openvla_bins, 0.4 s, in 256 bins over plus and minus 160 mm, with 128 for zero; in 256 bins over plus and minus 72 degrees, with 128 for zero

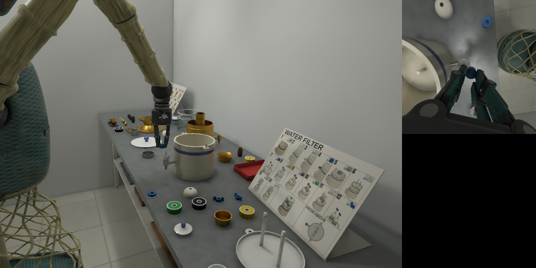R -170 35 1145, -4 95 31, -100 -4 -1, 21. Base. Camera 557, 4 -95 -31

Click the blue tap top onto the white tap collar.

134 132 129 128 128 128 1 128 128 128
